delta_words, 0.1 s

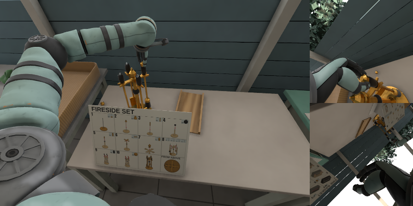R 599 386 51, 73 2 68, -68 5 73, 16, tips 13 25 105, 20 54 105, 6 53 105. L -70 369 594, 0 100 0, 41 0 -91, 17, tips 13 -24 104, 20 -53 105, 5 -54 105. Base. Head 32 44. Camera 703, -3 73 68, 100 4 0

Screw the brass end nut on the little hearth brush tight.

R right 0 close 1t500500500i500500500m500500500 L right 0 cw 26 close 16t501482494i499509497m500508497 B500500500 E499500
